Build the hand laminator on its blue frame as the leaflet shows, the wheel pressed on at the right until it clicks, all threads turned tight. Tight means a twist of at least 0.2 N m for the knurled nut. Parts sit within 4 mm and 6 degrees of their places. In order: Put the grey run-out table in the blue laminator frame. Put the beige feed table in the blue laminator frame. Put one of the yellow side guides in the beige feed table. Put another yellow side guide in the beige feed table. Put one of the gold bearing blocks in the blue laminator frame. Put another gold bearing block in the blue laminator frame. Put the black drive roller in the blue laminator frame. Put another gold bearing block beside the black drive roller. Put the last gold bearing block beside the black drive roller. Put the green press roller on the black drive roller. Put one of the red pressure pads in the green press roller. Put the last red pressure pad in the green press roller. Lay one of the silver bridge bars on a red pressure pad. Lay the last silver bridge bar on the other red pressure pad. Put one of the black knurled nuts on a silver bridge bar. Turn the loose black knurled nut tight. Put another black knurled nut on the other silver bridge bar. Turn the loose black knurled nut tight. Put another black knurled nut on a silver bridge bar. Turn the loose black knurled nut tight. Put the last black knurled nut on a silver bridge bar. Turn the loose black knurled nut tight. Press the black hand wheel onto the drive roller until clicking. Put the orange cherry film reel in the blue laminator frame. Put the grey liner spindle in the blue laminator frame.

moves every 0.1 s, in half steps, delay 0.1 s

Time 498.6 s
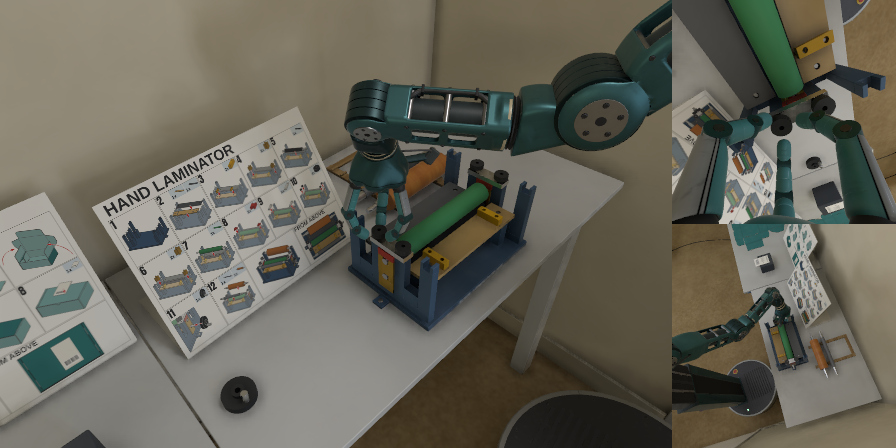C541 R510634403500599485500485401034t500475652i522512652m478513653e575570378

R502500500500382502500
R500502500500382500500
R496502503500390500500
R497500505500430502500
hold
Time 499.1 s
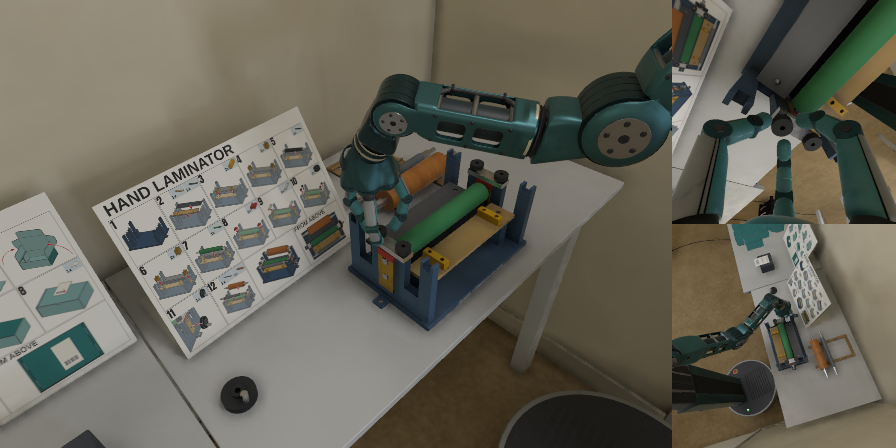C541 R510634403513599492585485450034t500475652i522512652m478513653e581574379

hold
R500500500500500500500
hold
Rt500502500i498499500m503499500
R500500500500504500500t500505500i496498500m504497500
R502500500500510500500
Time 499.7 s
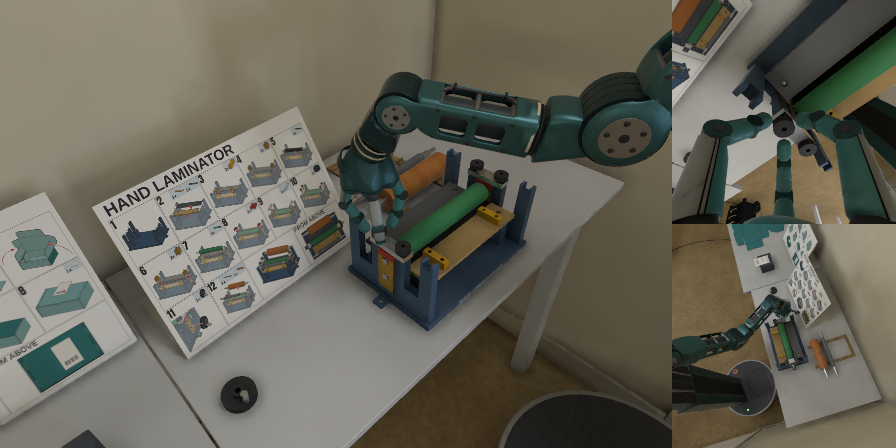C541 R510634403513599493587486453032t500476652i521512652m479512653e581574379

R502500500500522500500t500505500i496498500m504498500
R502498500500538500500t500502499i498499499m503498499
R504498497500570500500t500505498i494497497m506496497
R504500497500600498500t500507496i491495495m509495495
R502500498500616498500t500509496i492495496
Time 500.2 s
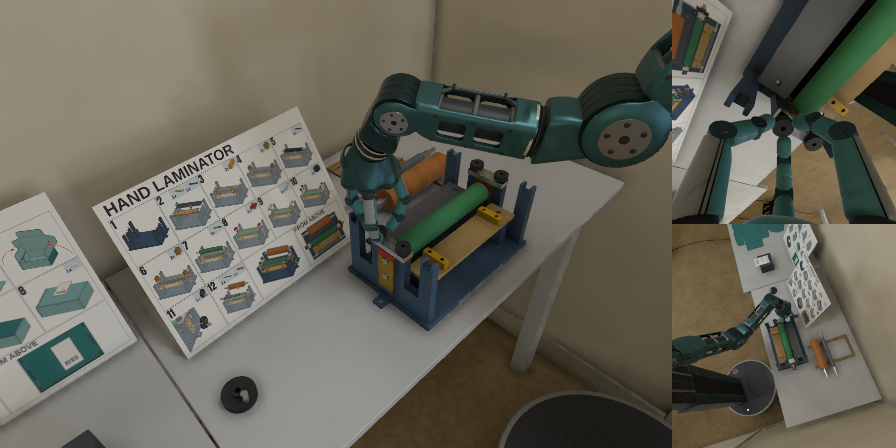C541 R511634403508599488561486422023t500478653i517510651m484509652e579573378

R502500498500620500500
R502500498500618500500
R502500498500618498500i493495497
R499500496500620498500t500509496i493495497
R499500496500620498500
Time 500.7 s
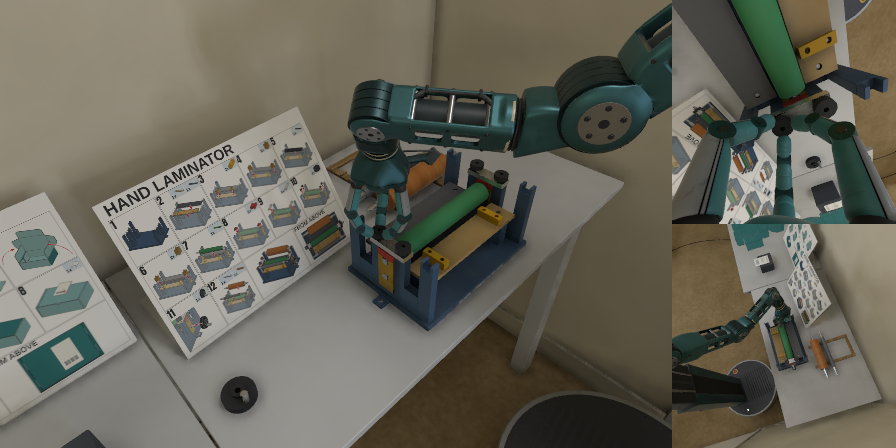C541 R510634403493599487458485411021t500479652i516509651m485509651e569565379

R500500498500618498500
R500498498498618498500i493495496m506495497
R497498496498620500500i493494496m506495497
R498500498498620500500i493494496m506495497
R498498498498620500500i494494497m506495497
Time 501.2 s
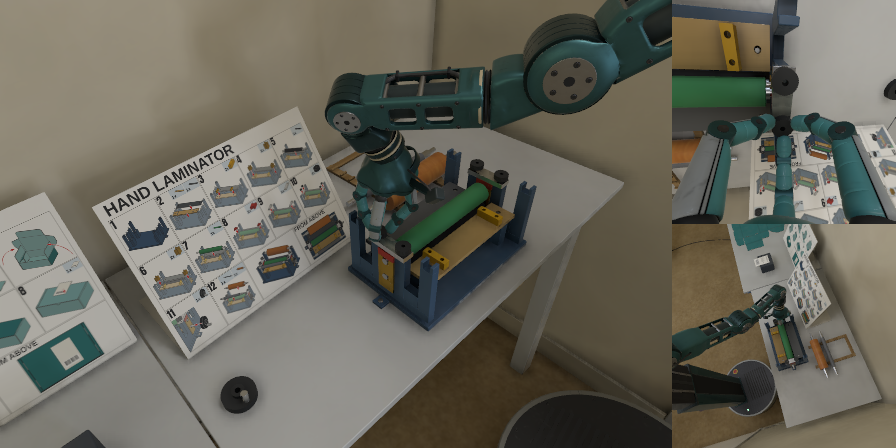C541 R510634403485599501401485498021t500479652i516509651m485509651e562555385

R498498498498618500500i494494497m506495497
R498500500498618500500i494494497m506494497
R498500500498620500500i495494497m506494497
R498498500500618500500i495494497m506494497
R498500500500618500500i495494497m506494497
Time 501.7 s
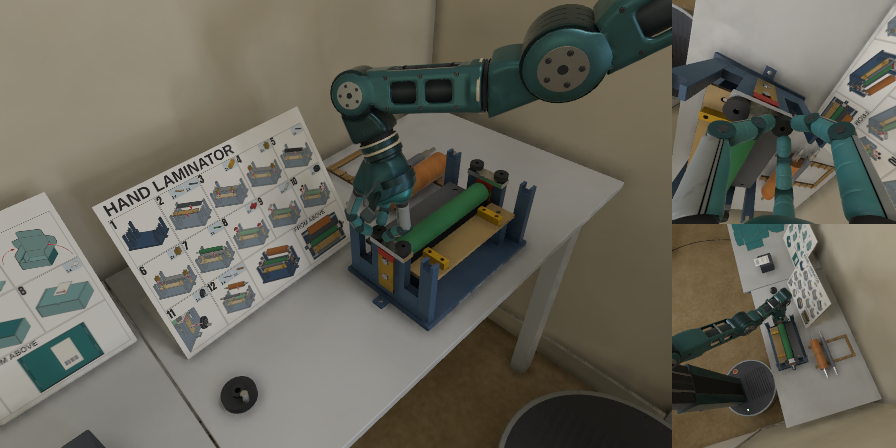C541 R510634404494599513454485588021t500479652i516509651m485509651e566559388

R498500502500620502500i495494497m506494496
R500500502500620502500i495494497m506494496
R500500502500618502500i495494497m506494496
R500500502500618502500t500510496i495493497m505494497
R500500500500618502500i495493497m505494497
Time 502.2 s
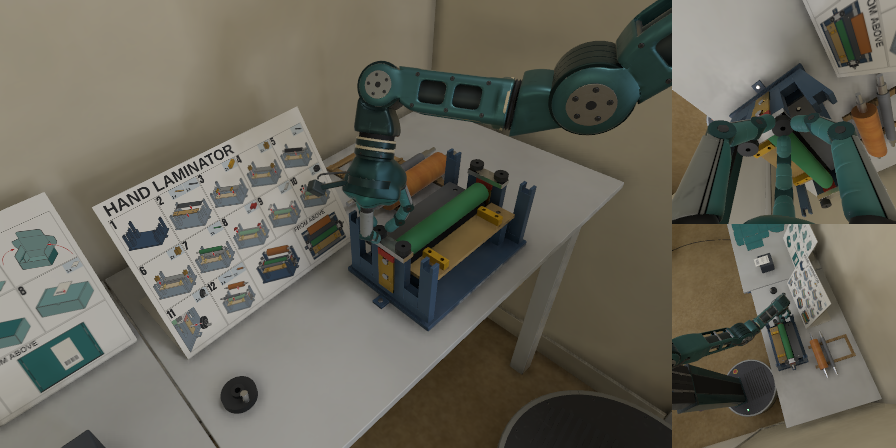C541 R511634404509599512558485580021t500479652i516509651m485509651e577570385

R502500502500620502500i495493497m505494497
R500500502500620500500i495493497m505494497
R498500502500610500500t500509496i495493497m505494497
R498500500500568502500t500510496i495493497m505493497
R498500500500524502500i495493497m505493497
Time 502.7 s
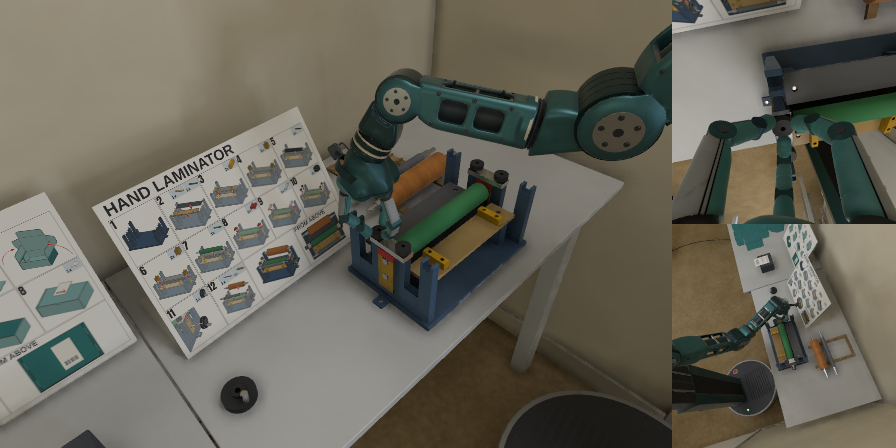C541 R510634403515599498598485491021t500480652i516509651m484509651e582574381

R498500498t500508497i497494498m503494498
Rt500507497i498495499m502495499
Rt500505498i498496499m502496499
R500498500500496500500t500502499i499498499m501499499
R500498500500490500500t500499500i500500499m500500499
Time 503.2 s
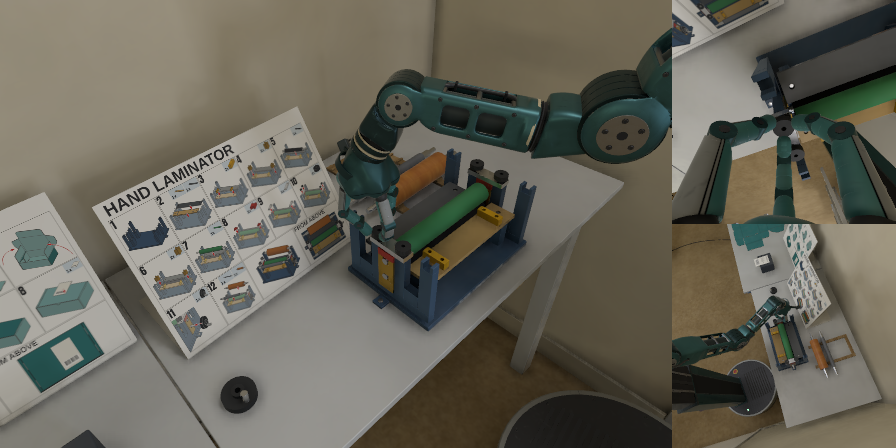C541 R510634403514599497598486487022t500480652i517510652m484509652e582574381

R500498500500480500500t500499500m499501500
R502500500500464500500t500498500i501501500m498501500
R504500499500432500500t500497500i502501500m498501500
R504500499500402500500m498501500
R502500500500388500500i502501500
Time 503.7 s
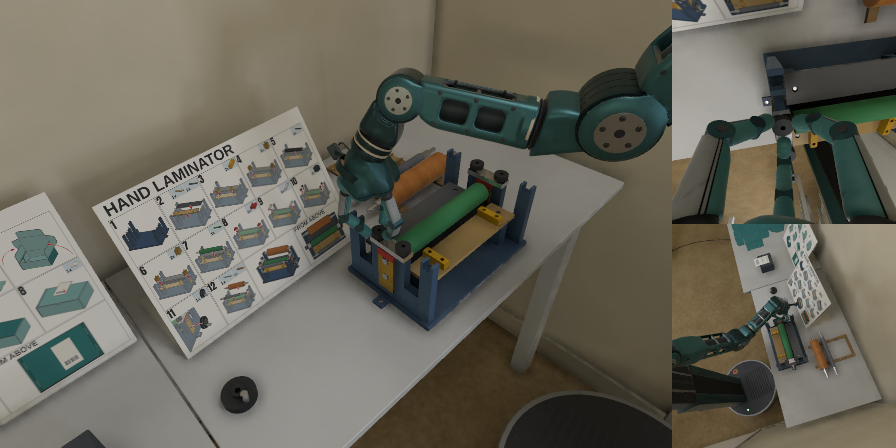C541 R511633403514599504595485526027t500477652i518510651m482510652e581573383

R500500502500384500500m498501500
R498500502500384500500i502501500m498501500
R500500500498384500500
R500500500498384498500t500499500i502501501m498501501
R498500502500384498500
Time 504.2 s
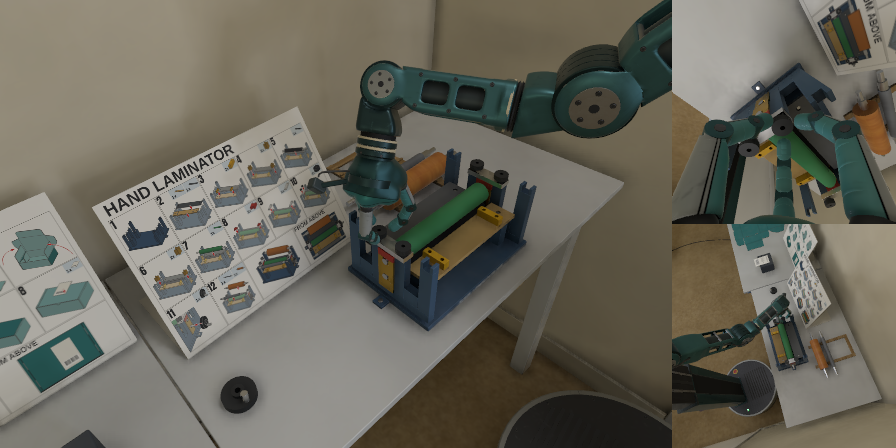C541 R511633404503599514522486596031t500476652i520512651m480512652e572565388

R498500500500384500500
R500500498500384500500
R500498498500386500500
R498498498500384500500
R500500498500384500500
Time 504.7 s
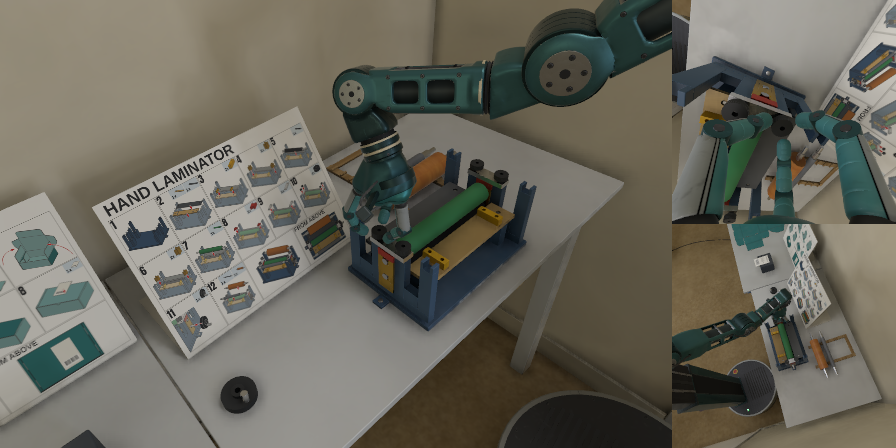C541 R510633404489599510426485565033t500475652i521512652m479512653e563555388

R504500497500392498500
R504500499500432498500
hold
hold
hold
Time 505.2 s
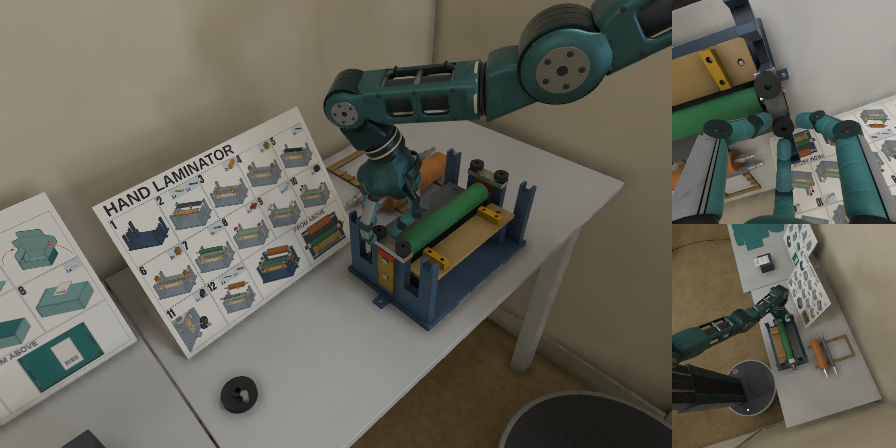C541 R511634403486599501401486509033t500475652i521512652m479512653e562555385

hold
hold
hold
R498500500
hold
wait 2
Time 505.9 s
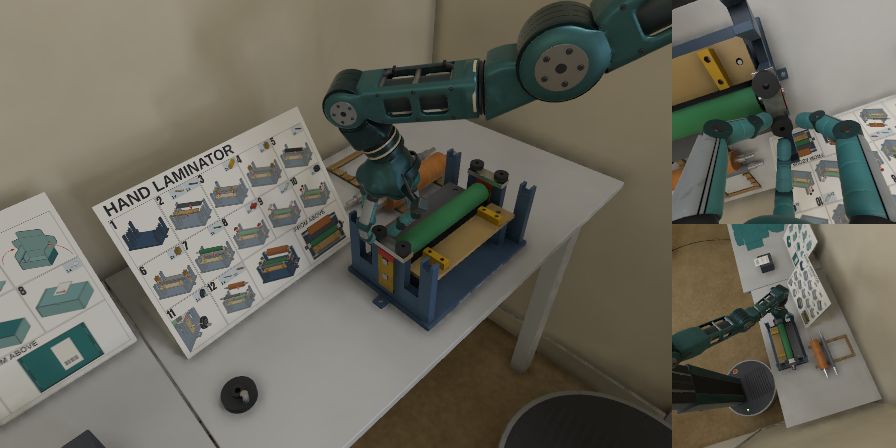C541 R510634403486599501401486509033t500475652i521512652m479512653e561554385

R502500500500504500500t500504500i496498500m504497500
R502500500500508500500
R500500500500520500500t500504500i496498500m505497500
R498500500500538500500t500500501i499500500m501499500
R496500501500568500500t500503499i496498498m505497498
R496500501500598500500t500505498i495497498m506497497
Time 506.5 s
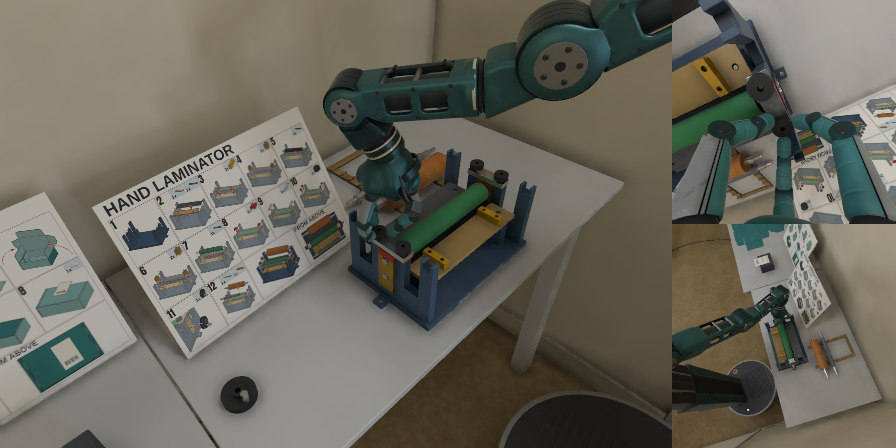C541 R510634403486599505406486531026t500478653i518510652m482510653e561553387

R498498500500614500500m505497498
R498498500500616500500t500506498m504497498
R498500500500614502500t500507497i496497498m505497497
R498500500500616502500t500508497m506496497
R500500500500616500500t500509496i494496497m507495496
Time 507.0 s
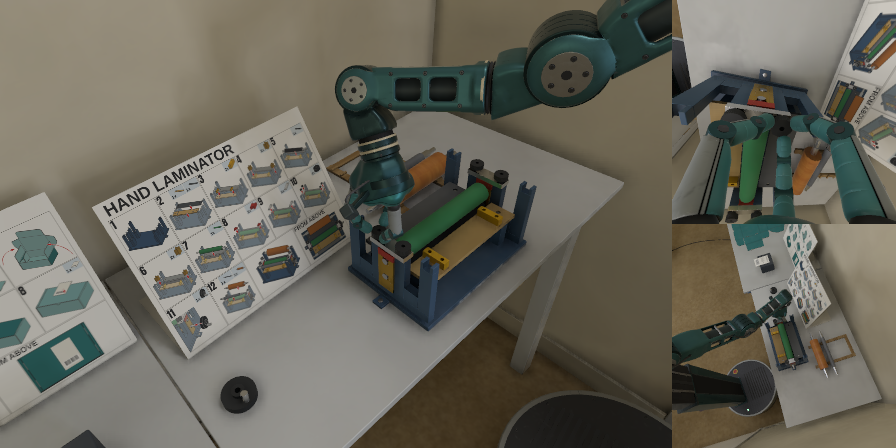C541 R510634404497599515479485597022t500478652i515509651m484509652e569562388

R500500500500616500500t500509496i493496496m508495496
R500500500500616502500m508495496
R500500500500614502500m507495496
R502500500500616502500i495496497m507495496
R502502500500616500500
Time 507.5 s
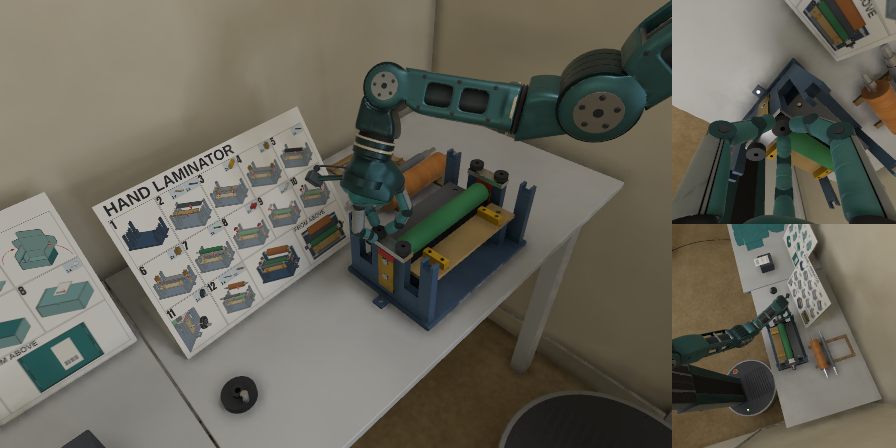C541 R510633404512599509575485564019t500479652i514508650m485509651e579571384

R500502500500616500500t500505498i500499501m501498500
R498504500500608500500t500504498i499499500m503498499
R498506500500568502500t500505498i497498499m504498499
R498506498t500506498i495497498m506497498
Rt500506498i494497497m507496497
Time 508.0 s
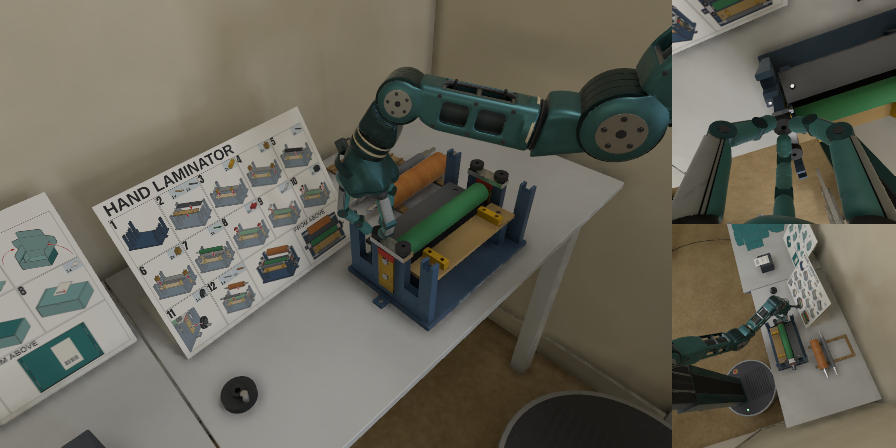C541 R510633403513599497598486486017t500481651i514508650m487508650e582574381

Rt500506498i493496497
hold
R500506500500496498500t500503498i497498498m503498498
R500506500500490498500t500497501i503502501m496502501
R500506500500478498500t500493501i508504502m491505502
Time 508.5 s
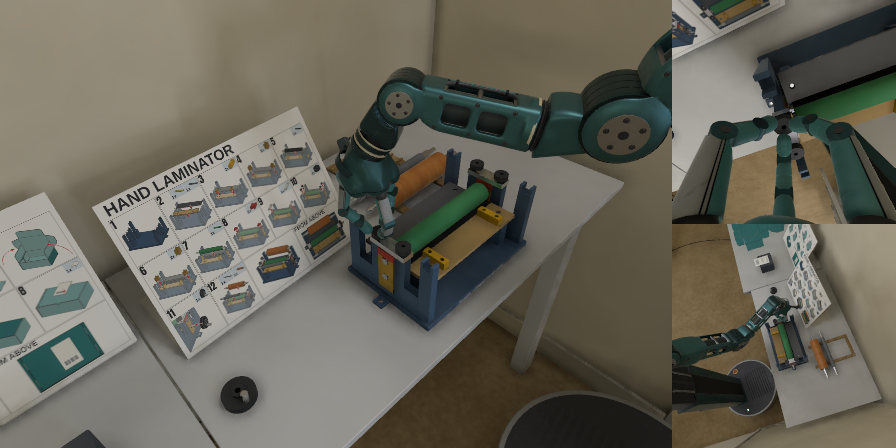C541 R510633403514599498598486489017t500481651i514508650m487508650e582574381

R502506500500462500500t500493501i509505502m490506502
R506506499500430502500t500495501i509505503m492505502
R508504499498400502500i504503501m497502501
R504502501495386507500i501501500
R501502504491384509500
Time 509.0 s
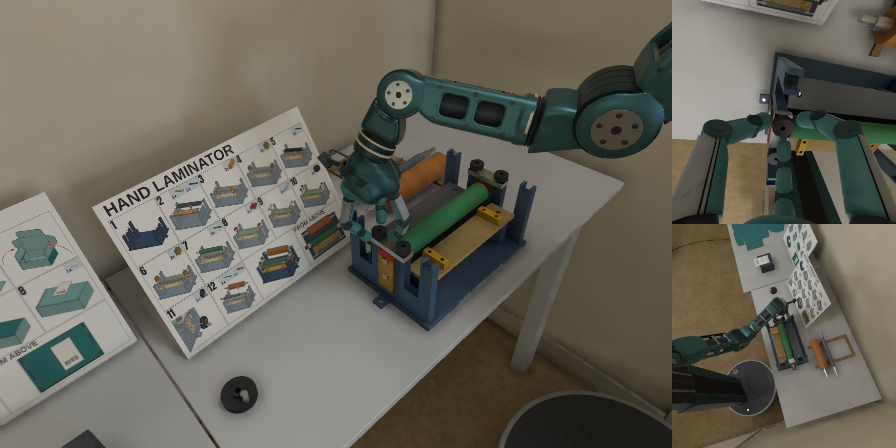C541 R511634403509599506583489555035t500474653i523513653m477513653e581572384

R500504502487384510500
R498504498485392508500i499500500
R498502498488432504500
R498498498494476501500
hold
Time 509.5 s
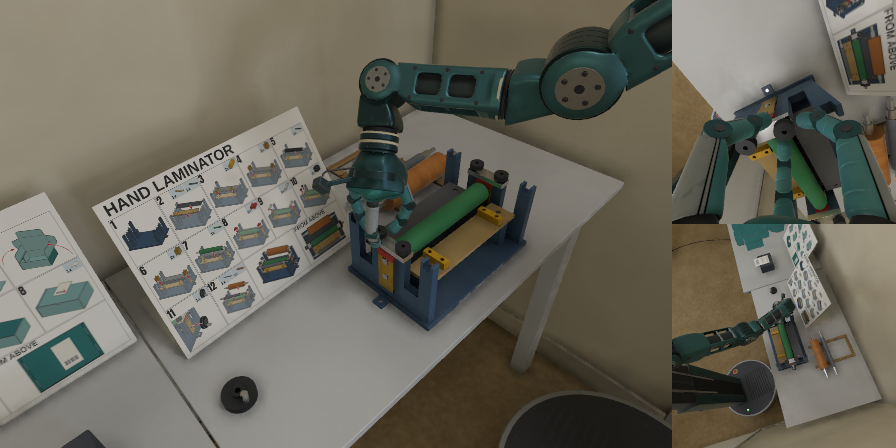C541 R510635403500600500524500597035t500474653i522513652m478513653e572564391

hold
hold
hold
R500502502
R500502502
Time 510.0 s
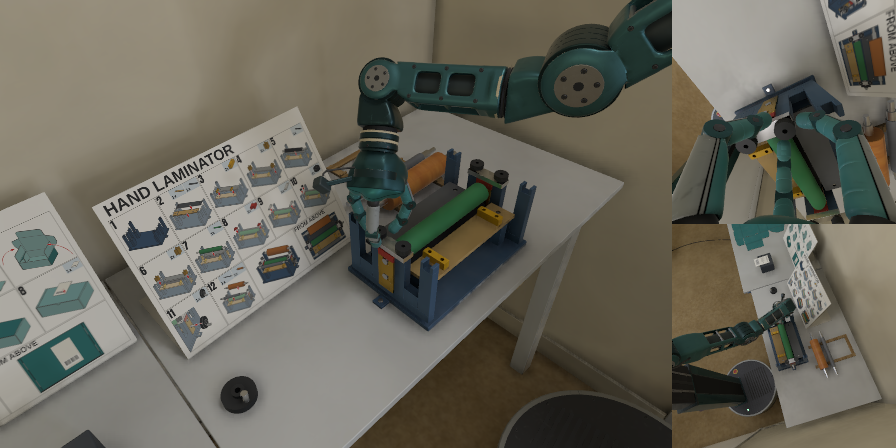C541 R510635403500600500524500597034t500474653i522513652m478513653e572563392

hold
hold
Rt500503500i498499500m503498500
Rt500509500i493496500m507496500
Rt500508500i494497500
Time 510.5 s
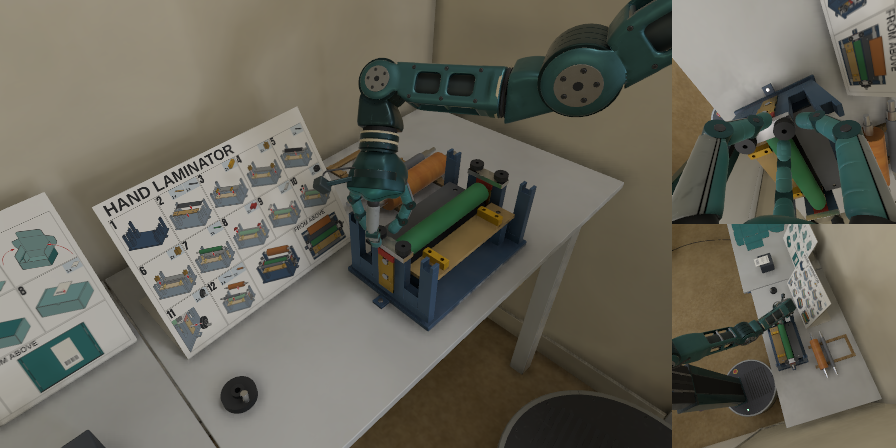C541 R510635403500600500525500597029t500477653i520512652m480512653e572563392

Rt500509496i488493495m512493495
Rt500520489i476486484m525485483
Rt500530480i464479470m537479469
Rt500525485i469482477m532482476
hold
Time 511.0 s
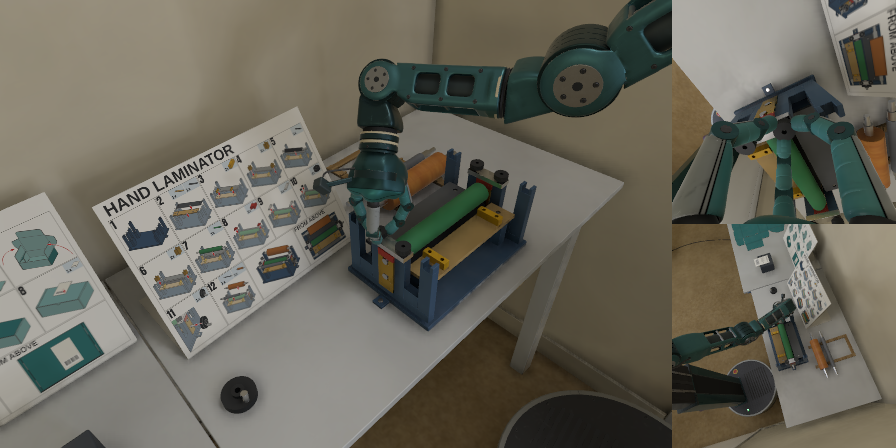C541 R510635403501600500524500597020t500482651i516509651m484509651e572563392

Rt500527483i467481474m534480473
Rt500526484m533481474
Rt500521489i473485482m528484481
Rt500524486i470483478m531482477
Rt500527483i467481473m534480472
Rt500522487i472484480m529483479
Rt500521489i473485482m528484481
R500494500t500524486i470483478m531482477
Rt500521488i473485481m528484480
R500494500t500523487i471484480m529483479
Rt500526484i468482475m533481474
Rt500529482i465480471m536479470
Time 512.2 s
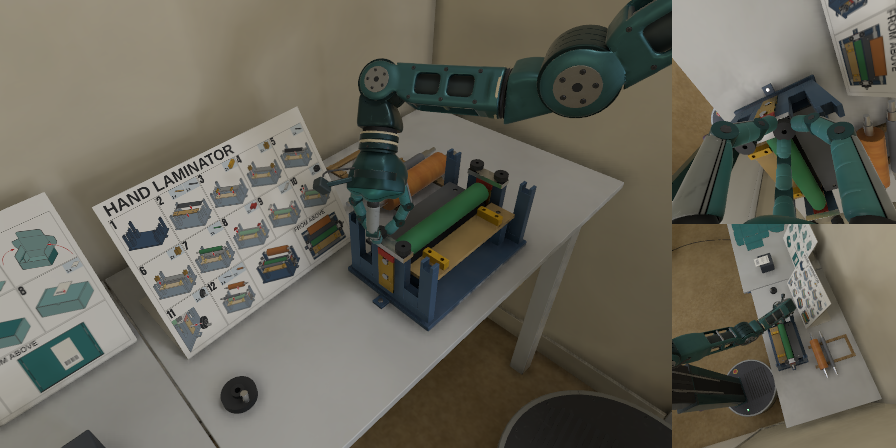C541 R510635403501600500524500597020t500482651i516509651m484509651e573564392

Rt500530480i464479469m537478468
R500494500500508500500
R500494500500522500500
R500494500500542500500
R502494502500558500500
R502494502500568502500
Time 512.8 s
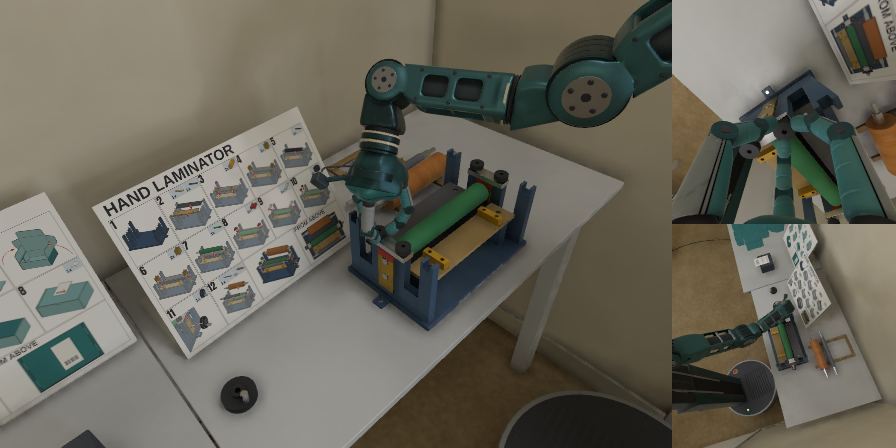C541 R510635403501600500550500586019t500483651i516509651m484509651e577568389

R502494500502572502500
R502494500502572500500
R502494500500572500500
R502494500500572502500
R502494500500572502500
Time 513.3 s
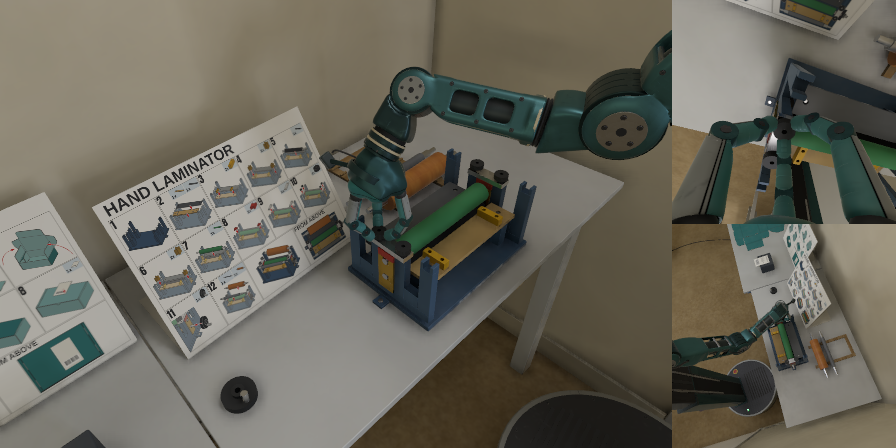C541 R510635403501600500593499537020t500483651i516509651m484509651e587576383

R502494500500572500500
R502494498500572500500
R500494498500556500500
R500494498500528502500
Rt500528482
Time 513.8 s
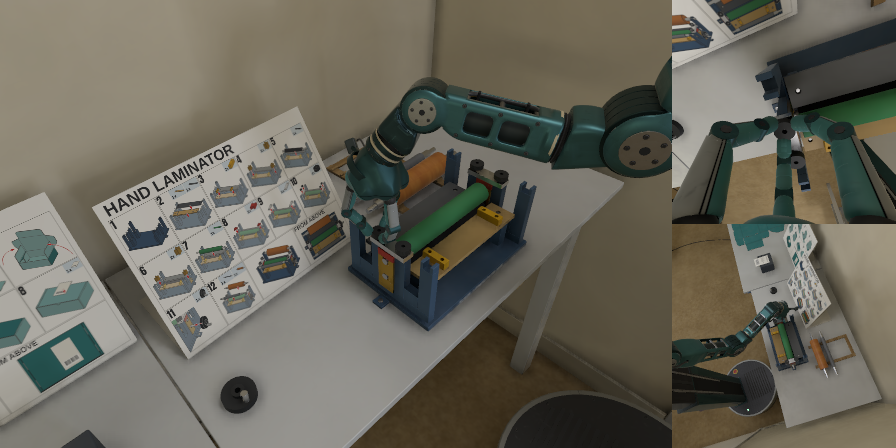C541 R510635404500600499599500487019t500483651i516509651m484509651e590579379

hold
hold
Rt500515492i479488487m521487487
R500494498500504500500t500501500i499500500m501500500
Rt500499500i501500500m499500500
Rt500498500i501500500m499501500
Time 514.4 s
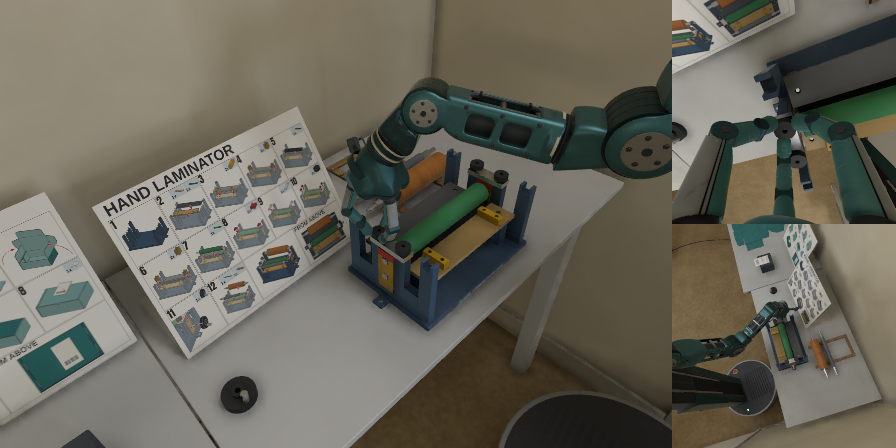C541 R510634403500600499599500486023t500482651i518510652m482510652e590579378

R502500500t500498499i500500499m499500499
Rt500497500i501500499m499501499
Rt500491501i507504500m492505500
Rt500485501i514508499m487508500
Rt500480501i517510500m484509500
Rm487507501
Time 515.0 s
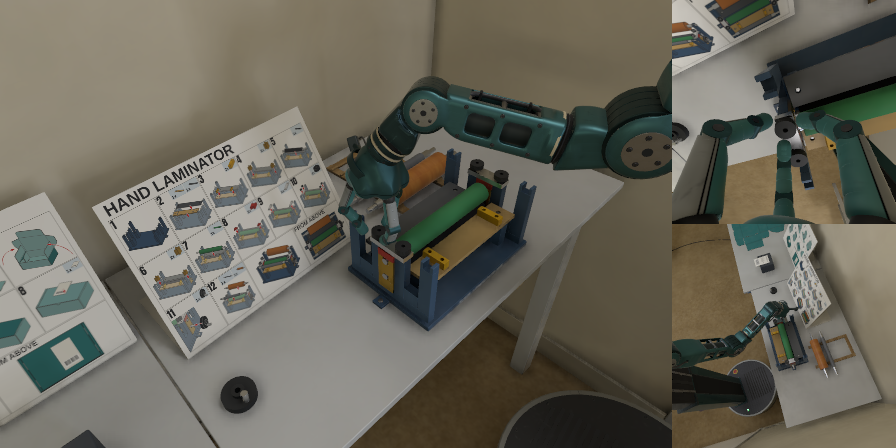C541 R510634403500600499599500486045t500470652i527516652m473516652e590579378

Rt500491501i507504501
Ri503502501
Rm499501500
hold
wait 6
R499486494500498498500
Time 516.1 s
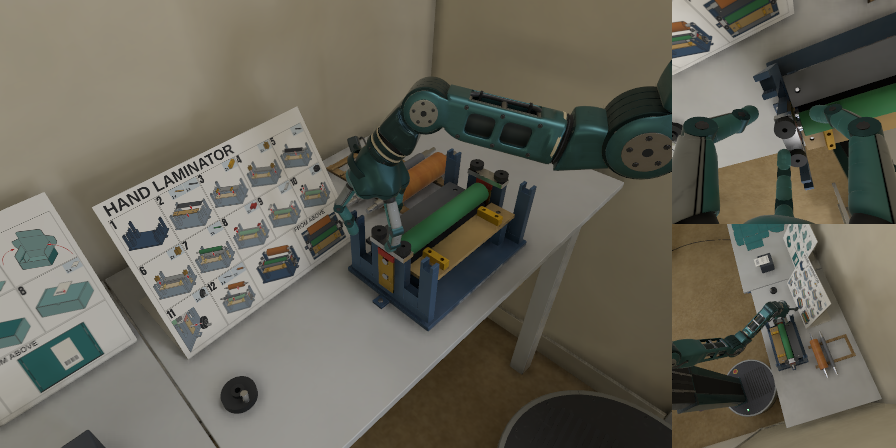C541 R510634403500600499599500486069t500457653i537522653m463521653e590579378

R494462485500496498500
R482460460500490498500
R471480430499482496500
R465498417499478496500
R465506422500480498500
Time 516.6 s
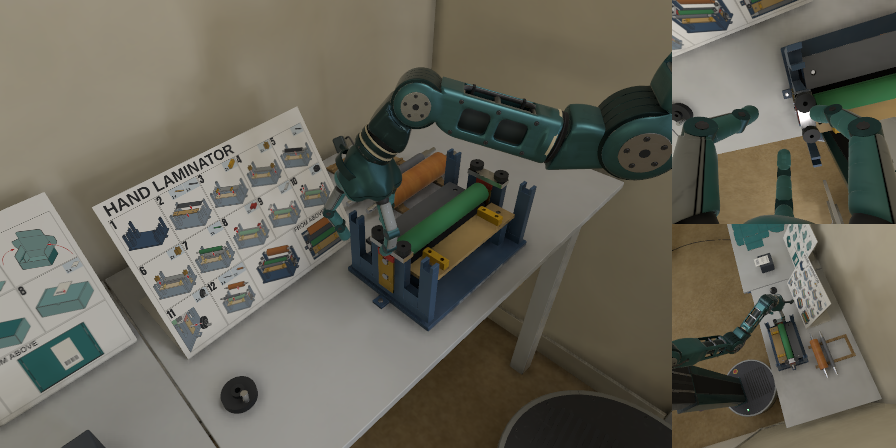C541 R505628390503600499600497498069t500457653i537522653m463521653e585577375

R477508447498486500500
R490502477498494500500
R499500496
hold
hold
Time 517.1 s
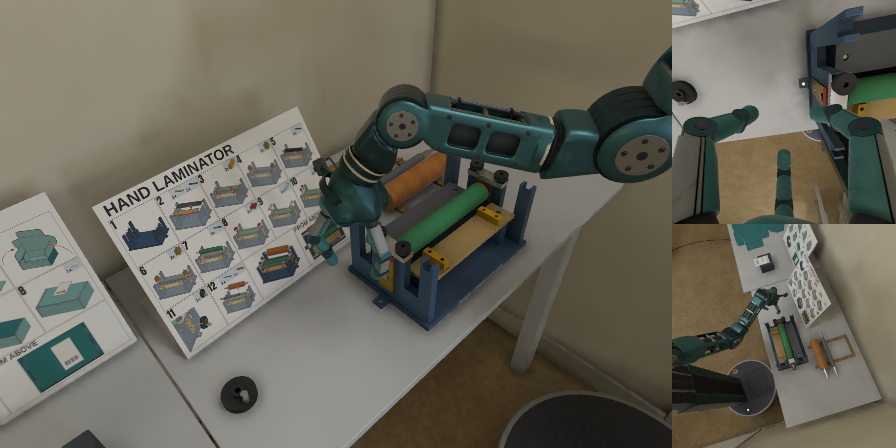C541 R502629383503600499600497504069t500457653i537522653m463521653e582575373

hold
hold
R500502500
hold
hold
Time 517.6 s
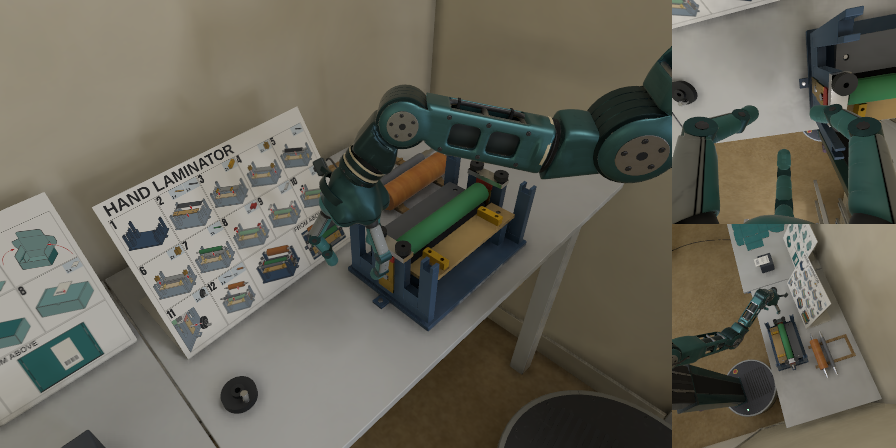C541 R502629383503600499600497504069t500457653i537522653m463521653e582575373

R500500500
hold
B501500500
B508500506
B521500516
B536501527
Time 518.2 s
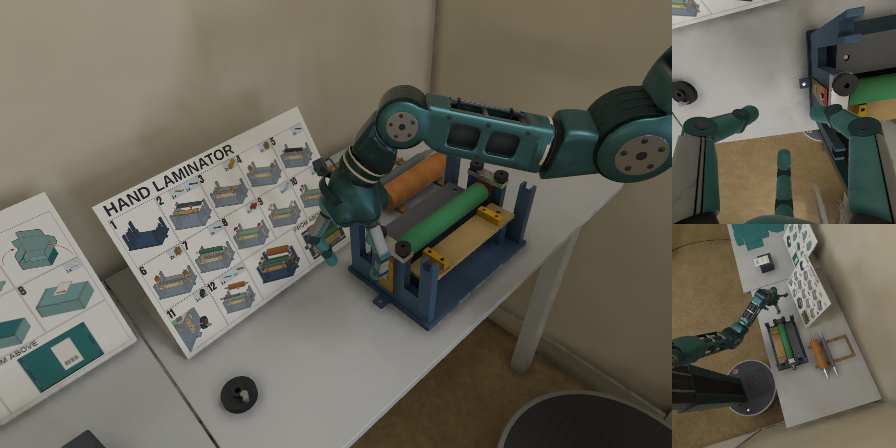C541 R500629383503600499600497505069t500457653i537522653m463521653e579575374

B547501536
R488508504 B555502541
B559502544
B557502543
R504498497 B551502539
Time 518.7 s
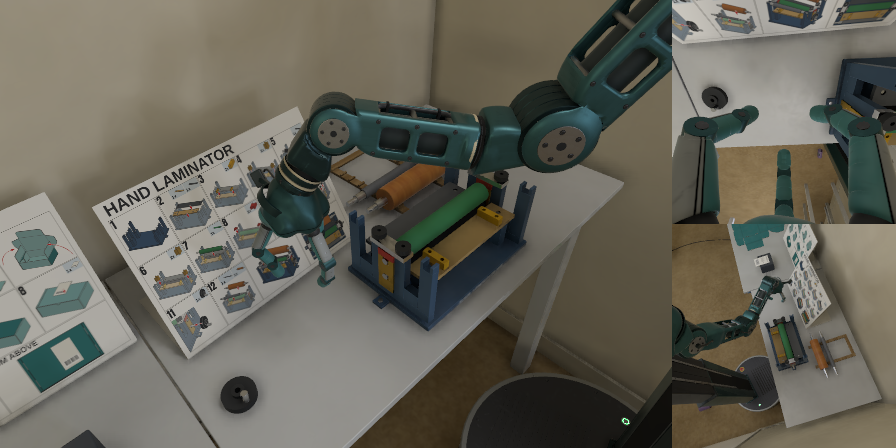C541 R474630379503600499598497519069t500457653i537522653m463521653e553575382

B541501531
B529501520
B514500510
R506496501
hold
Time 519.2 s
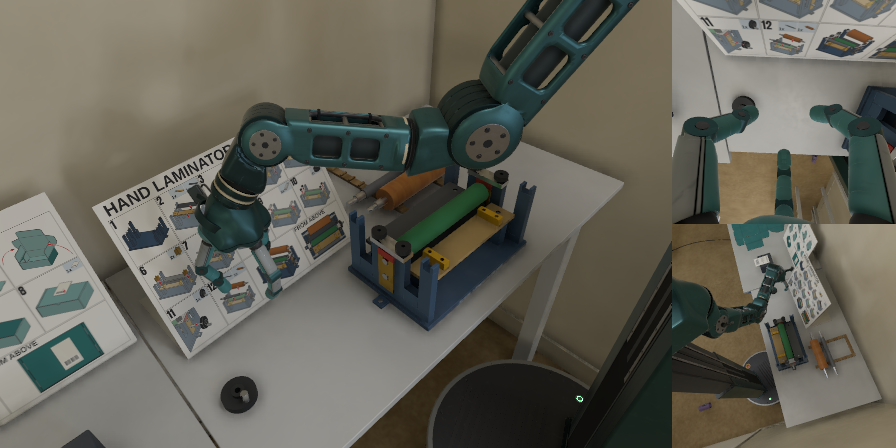C541 R460630375504600499596496528069t500457653i537522653m463521653e541575384

hold
hold
hold
hold
R500506500e500506500
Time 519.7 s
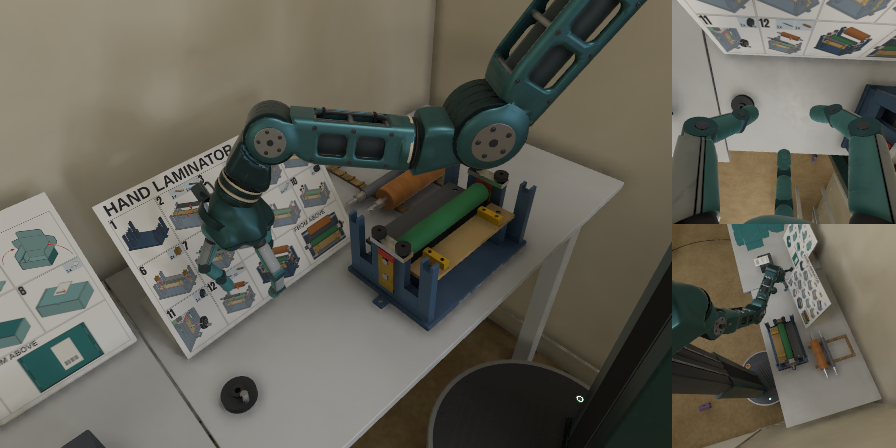C541 R461630375503600500596497527069t500457653i537522653m463521653e542575384

R504518499e500520500
R504534499e500534500
R500548500e500540500
R498552500e500542500
R498548500e500542500
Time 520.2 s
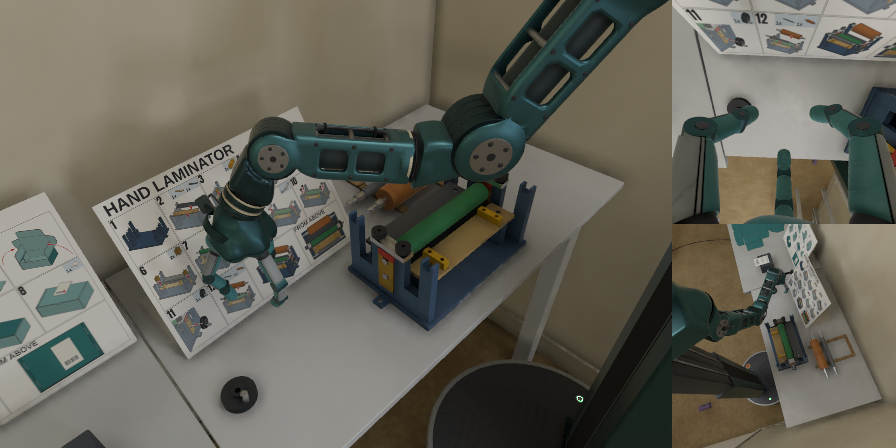C541 R461638375503600500596497527069t500457653i537522653m463521653e542584384

R500542500e500542500
R500538500e500540500
R500538500e500540500
R500536500e500540500
R500526500e500540500
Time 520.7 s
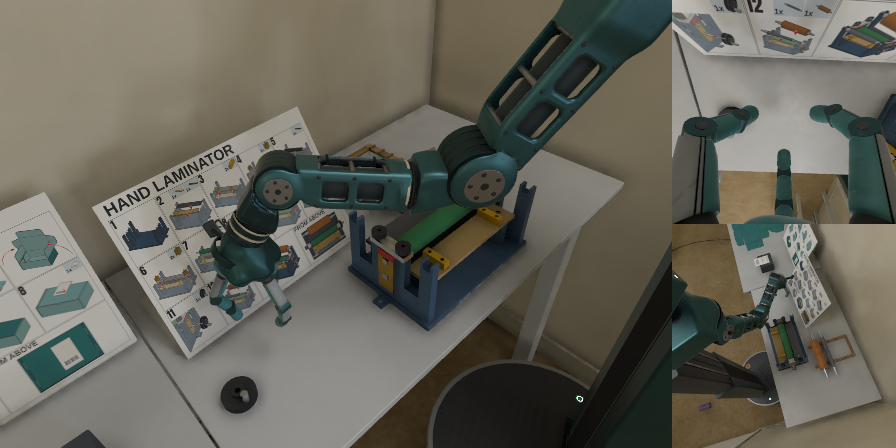C541 R461650375503600500596497527069t500457653i537522653m463521653e542595384

hold
R500502500
hold
hold
hold
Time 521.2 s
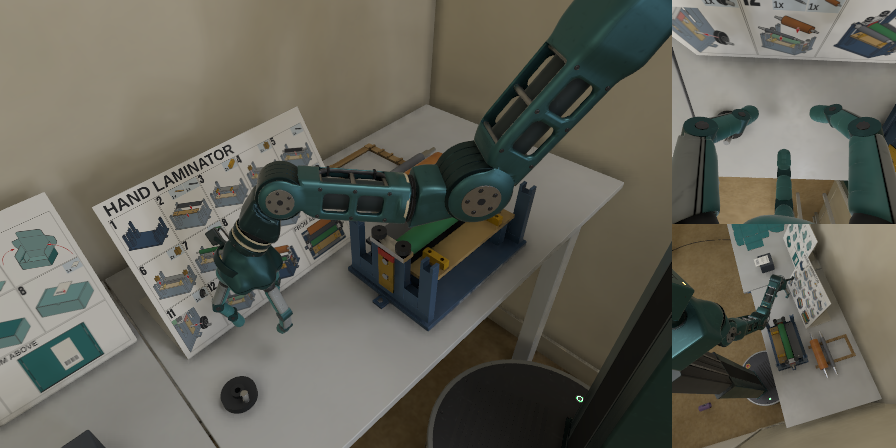C541 R461652375503600500596497527069t500457653i537522653m463521653e542598384

R494508473500494500500
R487516443500488502500
R481522416499482504500
R479526404499480506500
R483528420499482506500
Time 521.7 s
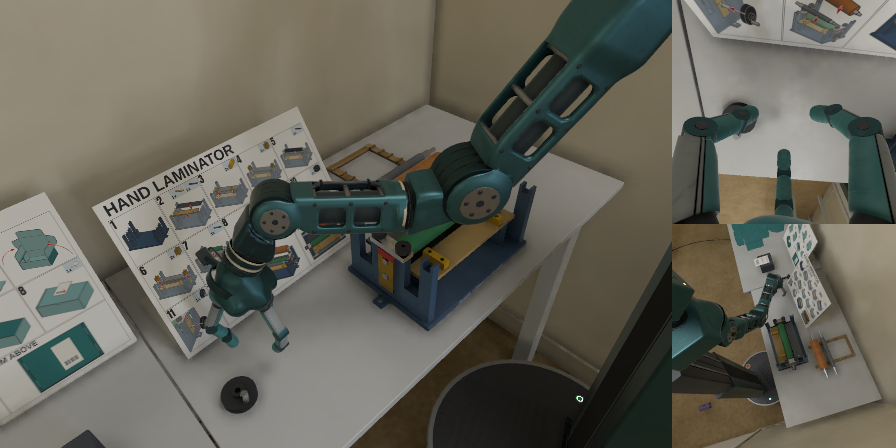C541 R458656362502600499593499537069t500457653i537522653m463521653e537594378

R490526447499488504500
R494516475
hold
hold
hold
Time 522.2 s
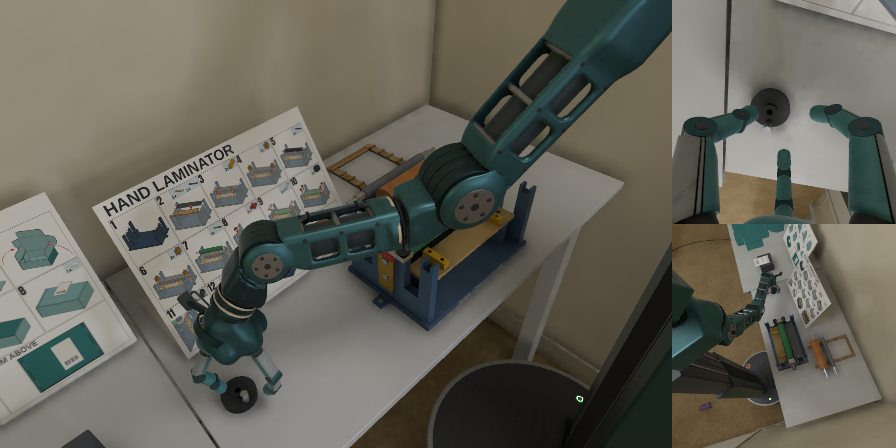C541 R455660352499600499590501543069t500457653i537522653m463521653e535592375

Rt500489500i491495500m508495500
Rt500479500i488493501m512493501
Ri488493501m513493501
Ri487493499m513493499
Ri491495499m509495499
